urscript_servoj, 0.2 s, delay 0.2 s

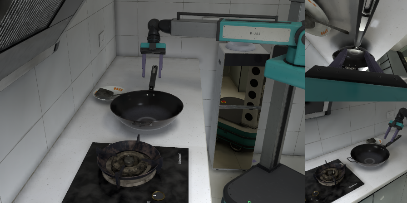R joints 60 88 214 34 -98 77, 524 -525 154, 40 41 -82, -71 70 1, 71. Torso joints 679. Camera 1480 657 719, -57 -70 -43, -78 63 1
servoj([1.0477, 1.5441, 0.214, 0.5941, -1.7073, 1.3384])
rq_move(114)
set_torso([0.679])

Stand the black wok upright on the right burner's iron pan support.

servoj([1.0473, 1.5381, 0.213, 0.5897, -1.7006, 1.3319])
